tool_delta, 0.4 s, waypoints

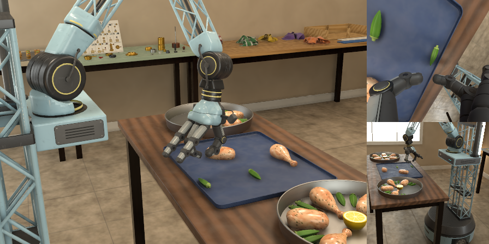R 44 527 1260, -15 98 -13, -73 -19 -65, 20, tips 0 -23 158, 30 125 157, 0 21 160, -30 124 157. Base. Camera 604, -1 31 95, 100 3 0

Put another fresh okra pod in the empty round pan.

R543526521500494531501t500500500i500501500m500500500r500500500 B500500500
